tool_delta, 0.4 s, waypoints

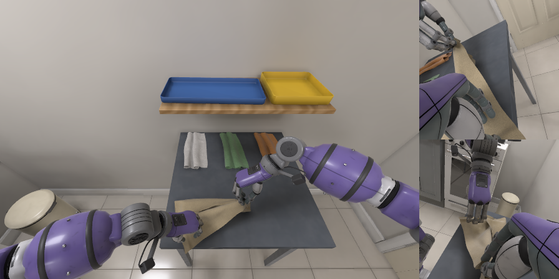R 118 512 233, 0 96 -29, -99 3 10, 0, tips 15 44 122, 21 56 125, 5 54 124, -13 51 122. L -67 596 152, 0 100 -3, -91 -1 -41, 26, tips 15 -26 124, 21 -67 125, 4 -67 125, -13 -68 122. Base. Head 0 45. Camera 631, 0 70 71, 100 0 0

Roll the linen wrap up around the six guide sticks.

R500500500500499500501t501508497i499492497m500498499r500501500 L507499515501497496510t500505500i500495500m500495500r500496500 B500500500 E500498
